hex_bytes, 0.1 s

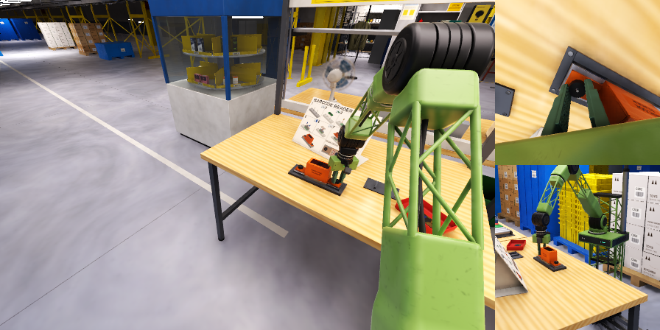R 421 633 749, 0 100 0, -100 0 -7, 25. Base. Camera 666, 0 58 82, 100 0 0

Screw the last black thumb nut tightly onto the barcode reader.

800800800800800800FFF800800800
